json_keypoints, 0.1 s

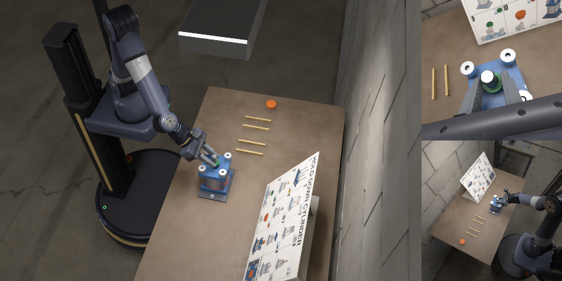R 474 -230 153, 71 -1 -71, -1 -100 0, 31. Base. Camera 756 -1036 1345, -21 58 -78, 96 27 -5
{"arm": {"points": [389.1, -228.4, 237.4, 474.3, -204.2, 152.6, 473.7, -255.2, 152.7]}, "base": [0.0, 0.0, 0.000]}

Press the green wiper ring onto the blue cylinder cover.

{"arm": {"points": [388.6, -228.1, 237.8, 474.0, -198.3, 153.1, 473.3, -260.4, 153.3]}}
